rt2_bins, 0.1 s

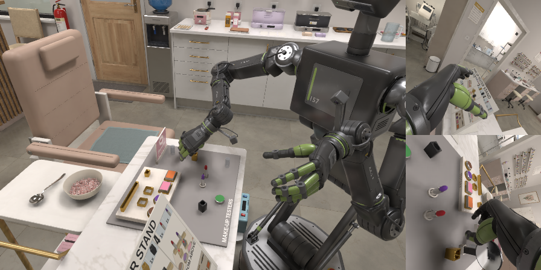R 444 -307 77, 15 -42 -90, 97 23 6, 20, tips 15 23 124, 15 72 125, 6 43 74, -10 40 66, -21 39 60. L 506 151 379, 79 -54 -29, -60 -78 -17, 96, tips 15 12 123, 21 -106 124, 4 -106 125, -13 -107 122, -28 -104 102. Base. Camera 860 415 738, -47 -69 -56, -84 55 2

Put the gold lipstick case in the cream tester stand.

0 121 125 129 127 128 141 201 128 128 128 128 128 128 128 128 128 128 128 128 128 128 128 128 128 128 128 128 128 0 128 128 128 128 128 128 128 128 128 128 128 128 128 128 128 128 128 128
